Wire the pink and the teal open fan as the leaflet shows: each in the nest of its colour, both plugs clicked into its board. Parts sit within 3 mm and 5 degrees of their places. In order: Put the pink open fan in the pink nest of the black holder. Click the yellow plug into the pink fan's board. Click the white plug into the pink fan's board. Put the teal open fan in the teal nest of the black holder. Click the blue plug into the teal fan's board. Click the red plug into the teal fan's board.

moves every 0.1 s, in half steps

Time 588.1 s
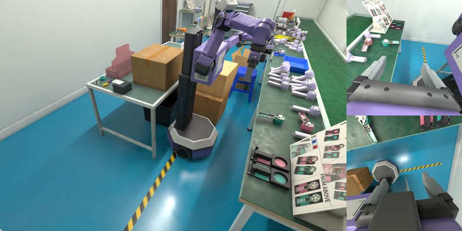C538 R601598464500600500455500411094e578551545 L673616580467548419410509543094e663607701

hold
B500500497
B501500490
B503500480
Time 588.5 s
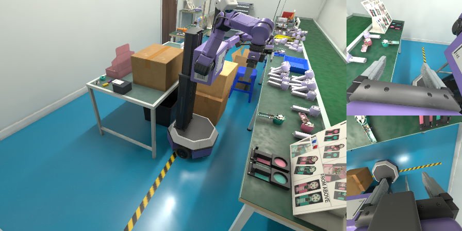C538 R599598464500600500453500412094e577551545 L673616578465548419411509544094e664607701

R498500499 B505500469
L500500497 B507500459
L500500497 B508500449
R498500499 B509500441
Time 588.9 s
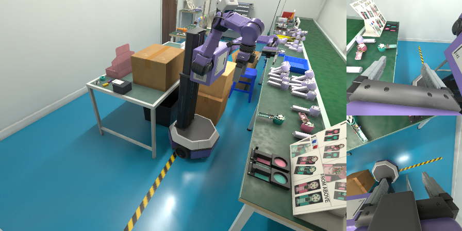C538 R584598460500600500443500418094e573551543 L671616564456548424416509554094e676607689

L500500497 B510499433
R496500499 B511499427
L500500497 B512499421
B513499417
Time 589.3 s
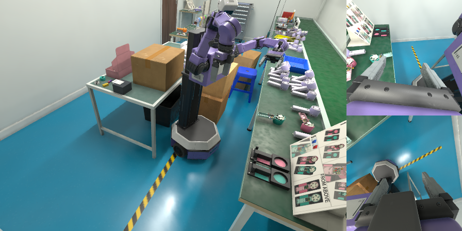C538 R558598457500600500428500431094e565551541 L665616542441548435429509570094e694607664

B514499413
L498500499 B514499412
B514499412
B514499412
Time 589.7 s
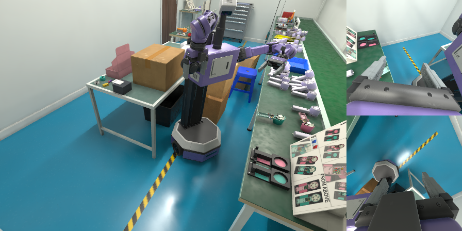C538 R527598461500600500413500451094e554551541 L651616517427548451448509585094e709607629

B513499414
B513499417
B512499422
B511499428
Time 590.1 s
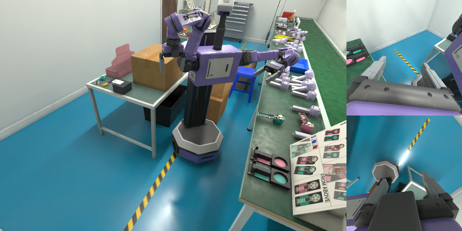C538 R500598471500600500404500471094e544551543 L634616498418548468469509595094e715607593

B510499435
R500500500 B509499443
B508499451
R501500498 L502500501 B506500461
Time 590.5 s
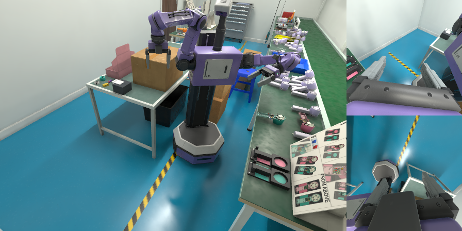C538 R483598481500600500401500486094e538551546 L619616487414548481484509598094e715607567

B505500471
L503498502 B503500482
R503498500
R503500500
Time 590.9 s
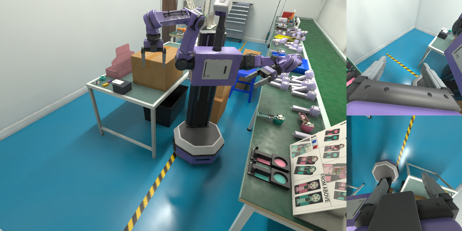C538 R479598484500600500400500491094e535551547 L615616485414548485488509599094e713607558

L503500502
L502500501
hold
R500500500
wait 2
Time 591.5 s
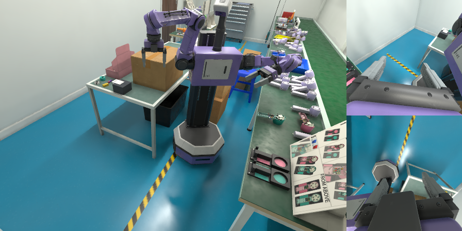C538 R480598484500600500400500491094e536551547 L616616485414548485488509599094e713607558

L524504500501494498500
L553510501505486496493
L593518500509476494500
L620524499510468493494
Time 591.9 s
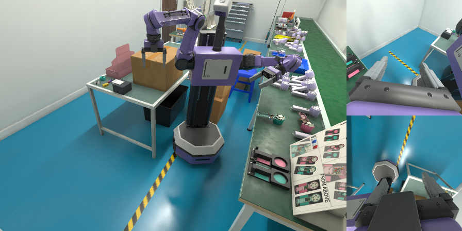C538 R480598484500600500400500491094e536551547 L625618485416550479480507598082e715610563

L638530499511462491500
L646536498512458489495
L648540499515458489500
L650544498515456489494
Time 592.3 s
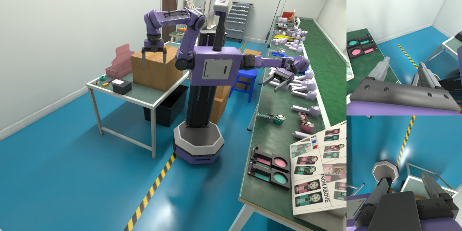C538 R480598484500600500400500491094e535551547 L648624484425556465459502591071e716619577

L649548500515456489500
L649552500515454489495
L648556499516454487500
L646560501516452487495
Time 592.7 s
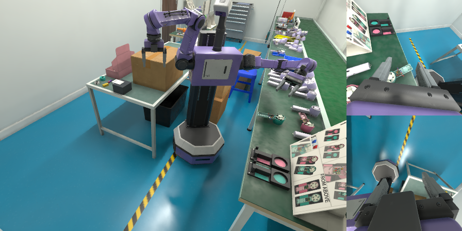C538 R480598484500600500400500491094e535551547 L672632484439563452437498578061e715627587

L645566499516452487500e488518541
L644570501516450487500e488512541
L641576502516450487500
L640580503518448485500
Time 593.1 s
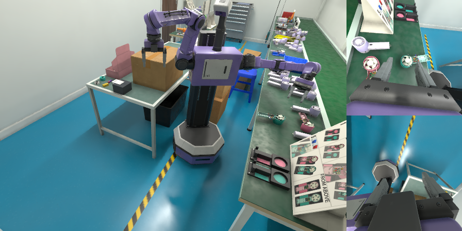C538 R480598484500600500400500491094e536550547 L695643484457571444418496558061e713630594

L635584502518448485500
L630586503518448485500
L613580504515454489500
L591568503512462489500
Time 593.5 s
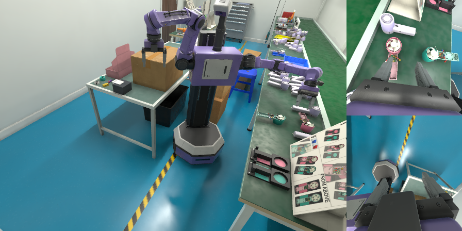C538 R480598484500600500400500491094e536550547 L715657485478579442406498533061e712631597

L559546503507474493500
L533526501
L514510500502494497500
hold
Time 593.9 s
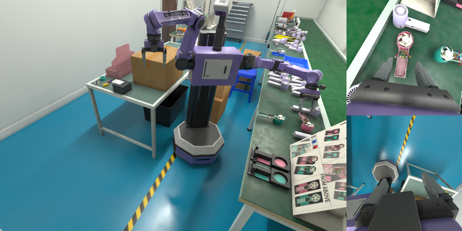C538 R480598484500600500400500491094e536550547 L721661485485581443403500525061e712631597

hold
hold
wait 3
L501518496500500500494
L501536491500498500488
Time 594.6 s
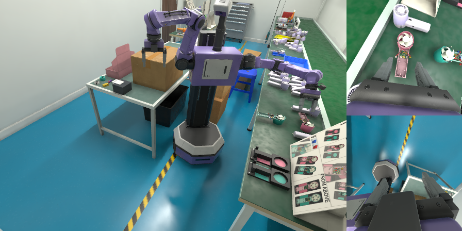C538 R480598484500600500400500491094e536550547 L721662485486581443403500525059e712631597

L502554487
L500556486500498500496
L499552487
L497544490
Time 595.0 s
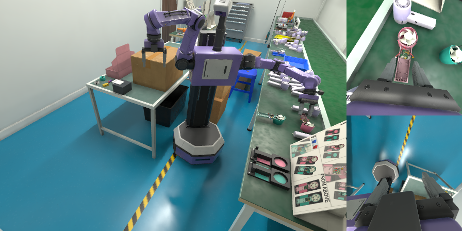C538 R480598484500600500400500491094e536550547 L721670482486581443403500524045e712631596

L497532493
L499520494
hold
hold
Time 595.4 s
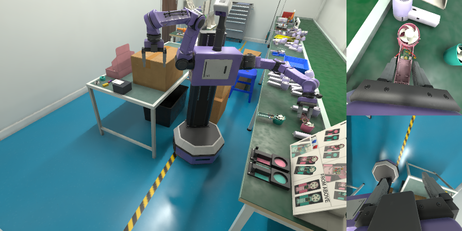C538 R480598484500600500400500491094e536550547 L721675481486581443403500524045e713631595

hold
L500500500500500500460
L500500500500500500460
L500500500500500500461
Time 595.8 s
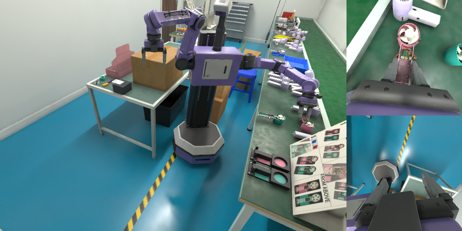C538 R480598484500600500400500491094e536550547 L721675481486581443403500524035e713631595

hold
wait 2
L500476500
L497448500
L496414499
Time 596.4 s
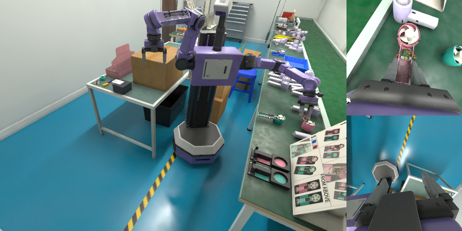C538 R480598484500600500400500491094e536550547 L721670481486581443403500524035e713631595

L485396497
L458398487500496500500
L425412479500490500500
L393432468500486500500
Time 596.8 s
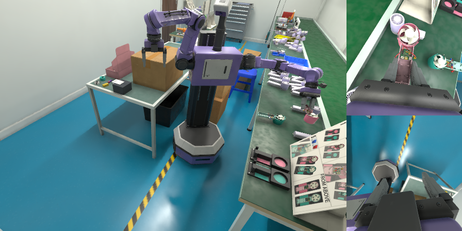C538 R480598484500600500400500491094e536550547 L714655479488581443402500521035e713629593

L375448466500484500500
L364458463499484502500
L363464462499482502500
L361470461499482502500
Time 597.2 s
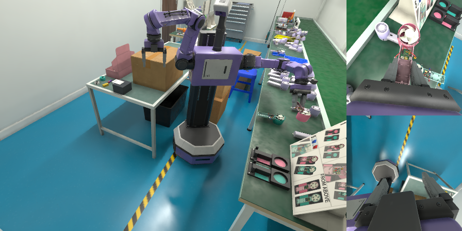C538 R480598484500600500400500491094e536550547 L692648473494581442401500511035e715625586

L361474461500482500500
L360478462500482500500
L360480462499482502500
L358484461499484502500e484436381
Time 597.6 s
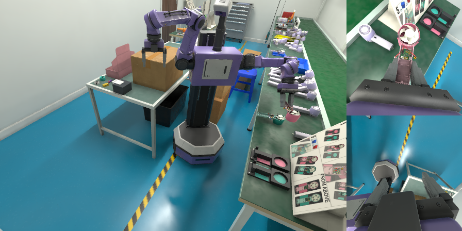C538 R480598484500600500400500491094e536550547 L670644467500581442400500500035e716616570

L360488460499484502500e471438372
L358494461499484502500
L358498461499482502500
L363502462499482502500
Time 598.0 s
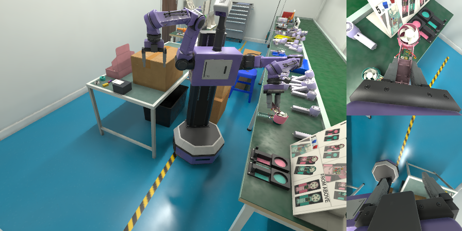C538 R480598484500600500400500491094e536551547 L647643461505581442400500490035e710605549

L369502464498484499500
L390504469498486499500
L414504476500490500500
L449502486499494502500
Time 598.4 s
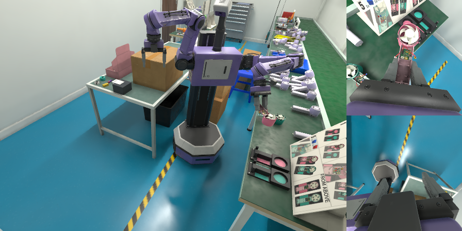C538 R479599484500600500400500491094e536551547 L629644456511581443402501483035e697597531

hold
L493500500
hold
hold
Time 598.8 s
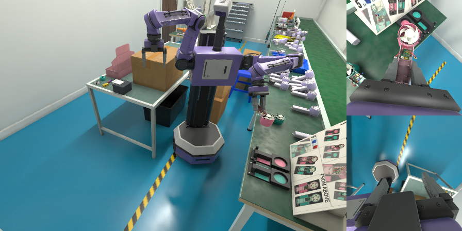C538 R480598484500600500400500491094e535551547 L627644456510581442402500482035e695597529

hold
B501500498
B506500493
B513500486
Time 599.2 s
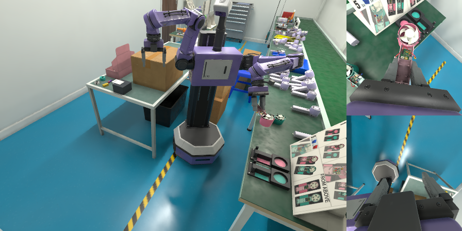C538 R479598485500600500400500492094e535551546 L626644454510581442401500483035e695597527

B520500478
B526499469
R497502498 B533499461
L498500499 B540498455
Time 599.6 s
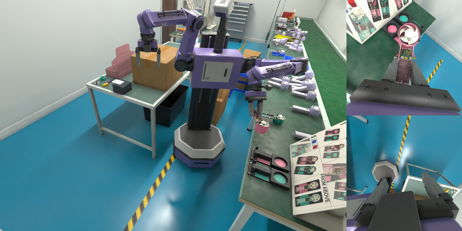C538 R471598483500600500400500500094e533551540 L615644440505581441400500492035e690597509

L497500498 B546498449
R498502499 B551497442
B557497437
B562496431
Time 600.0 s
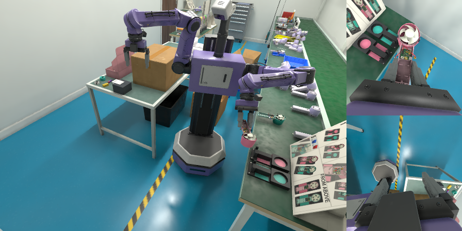C538 R456598481500600500401500517094e527551529 L591644415495581441400500508035e677597473

B566496426
B569495422
L497500500 B573495419
B576494415
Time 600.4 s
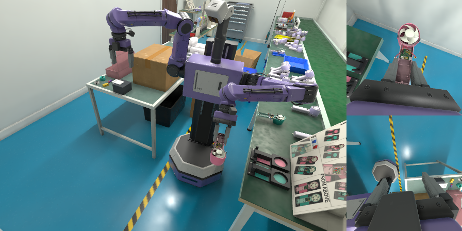C538 R435598483500600500407500538094e515551514 L553644389482581444405500530035e651597428

R497500500 B578494413
B579493412
B580493411
B580493411
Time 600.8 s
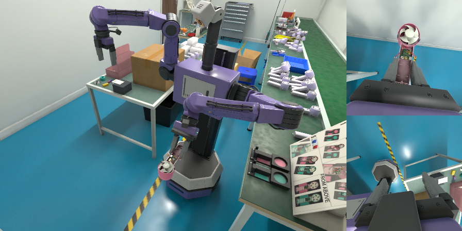C538 R413598491500600500420500560094e499551501 L504644370469581450415500552035e609597384

B579493413
B578493414
L499498502 B577493416
B575494419
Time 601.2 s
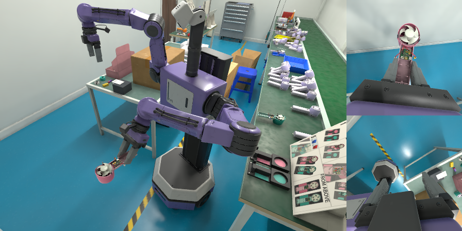C538 R394598503500600500436500577094e480551492 L453644364458581459430500571035e558597352

B571494422
B567495425
B563495429
B559496436
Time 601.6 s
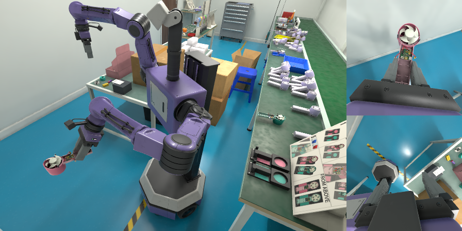C538 R381598517500600500454500589094e462551488 L409644369450581469446500584035e508597335

B554496441
B549497447
B543497453
R502500501 L504498501 B537498461
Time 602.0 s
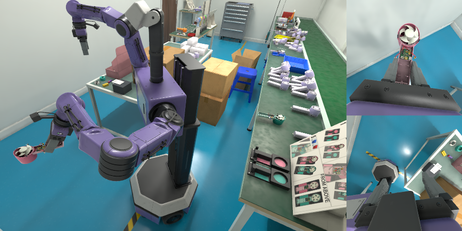C538 R373599528500600500468500595094e448551488 L379644378446581476460500591035e469597329

B530498469
B523499477
R502498497 B516499485
L504498498 B509499492
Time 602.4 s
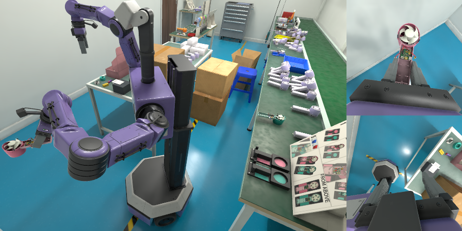C538 R369599533500600500474500596094e441551489 L366644383445581480465500594035e451597329

B503499498
B500499502
B499499507
B500499512
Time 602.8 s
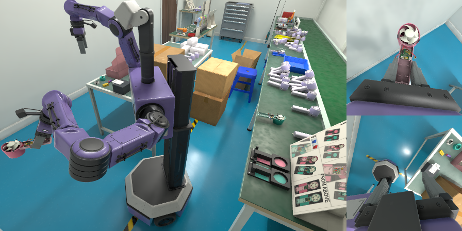C538 R368598531500600500472500596094e440551488 L368644381445581479464500593035e451597328

B500499518
B501499523
R500500497 L501498498 B500499530
B501499535
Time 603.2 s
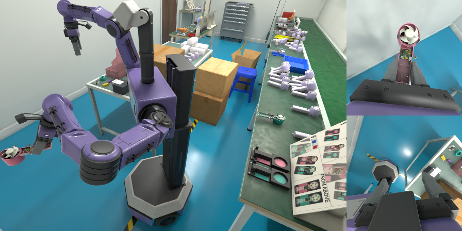C538 R362599523500600500466500594094e438551485 L373644372447581475458500591035e459597326

B501499540
L501500498 B501499544
R498500499 B501499550
B501499554
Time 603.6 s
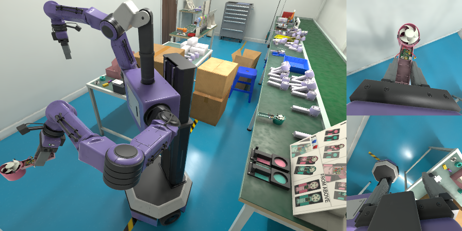C538 R354599506500600500454500589094e434551479 L383644358450581469447500585035e474597323

B501499559
L501500498 B501499563
B502499566
B502499570
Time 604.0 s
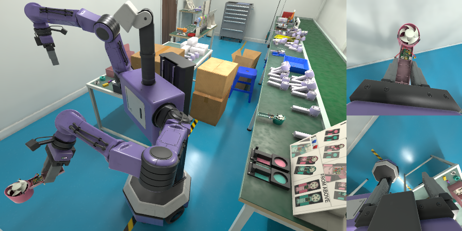C538 R346598482500600500439500580094e429551469 L401644341456581461433500574035e495597323

B502499575
L503498500500498500500 B502499578
R501498498 L503498500 B502499580
B502499583
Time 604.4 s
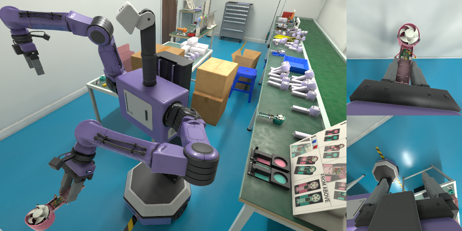C538 R343598451500600500424500565094e427551457 L426644325466581452418500557035e522597327

B502499585
B503499588
B503499590
B503499592
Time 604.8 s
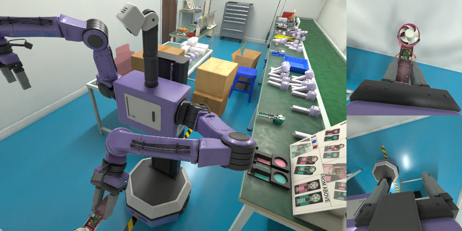C538 R346598416500600500410500544094e426551442 L458644314479581445407500536035e550597339

B503499594
B503498595
B502498596
B502498596
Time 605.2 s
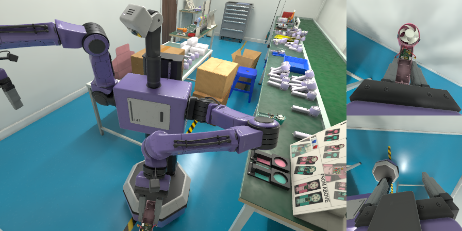C538 R360598380500600500402500520094e430551427 L494644311494581442401500510035e576597359

B503498596
B503498596
B502498597
B502498596
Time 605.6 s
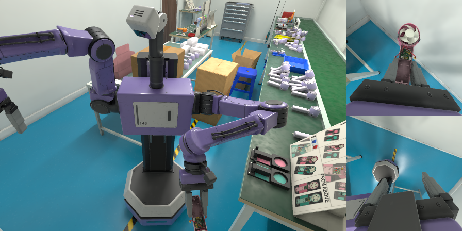C538 R382599349500600500400500493094e438551412 L530644317509581442401500484035e597597385

B502498594
B503498593
B502498592
B502498590
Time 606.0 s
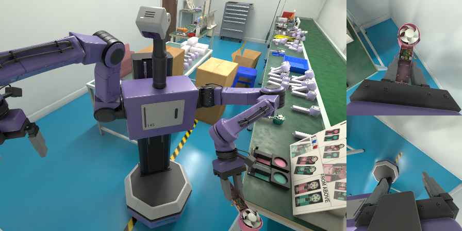C538 R411599326500600500405500468094e449551401 L562644332524581447409500459035e609597415

B502498588
B503498584
B502498582
B502498579
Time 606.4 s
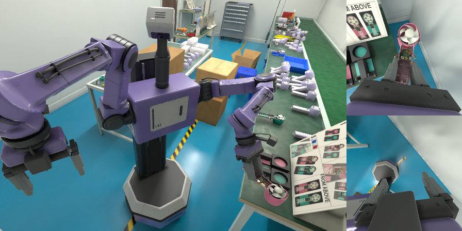C538 R441599312500600500415500447094e462551393 L587644353535581453420500439035e614597444

B502498575
B503497571
L498500499 B503497569
B503497565
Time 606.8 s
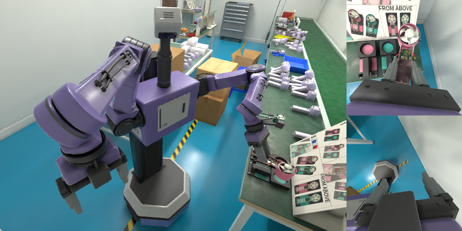C538 R469598306500600500427500432094e473551390 L603644374544581461434500425035e612597470

B503497561
B503497556
R497500500 B503497551
L498498499 B503497547
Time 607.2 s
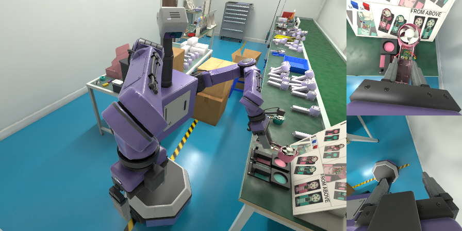C538 R491598305500600500438500421094e483551388 L613644393549581468446500416035e607597490

B503497542
B503497537
B502497532
R497500500 B502497528
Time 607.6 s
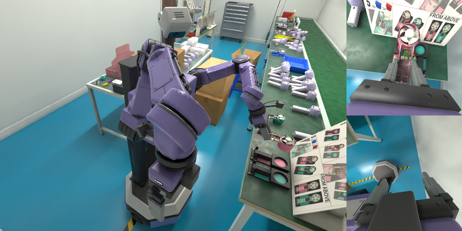C538 R506598306500600500446500416094e489551388 L619644405552581473455500411035e603597502

L498500499 B501497522
B501497516
R498500499 L500500497 B501497511
hold
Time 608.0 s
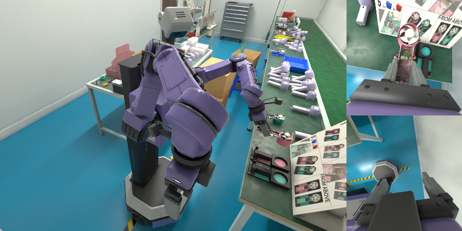C538 R511598307500600500450500413094e493551388 L620644411553581475458500409035e600597507

hold
L500500500500502500500
hold
hold
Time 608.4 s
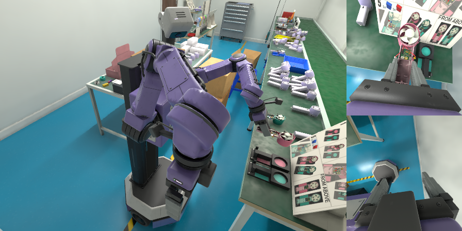C538 R512598306500600500450500413094e493551388 L621644411553581475458500409035e600597508

hold
L501522488 B500500500
L502544477500502500500
L504564466500504500500
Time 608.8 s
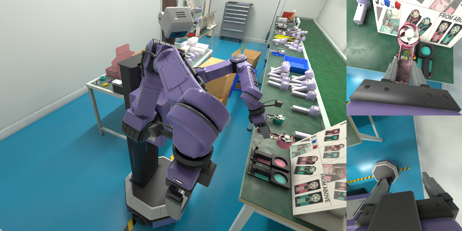C538 R511598306500600500450500413094e493551388 L621648409553581475457500410035e600598506

L507568463
L505552472498504499500
L502532484
L499512494
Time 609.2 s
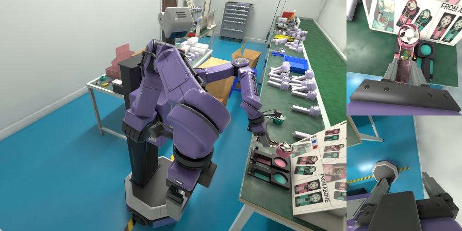C538 R512598306500600500450500413094e493551388 L621656404553581474456500410035e602601502

hold
hold
hold
hold
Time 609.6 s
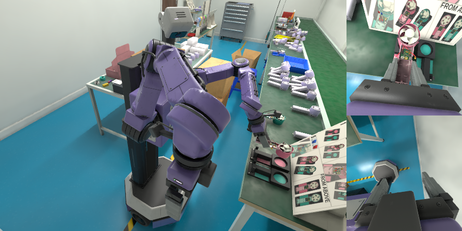C538 R512598306500600500450500413094e493551388 L621656404553581474455500410035e602601502

hold
hold
L507516497
L515532493500498500500
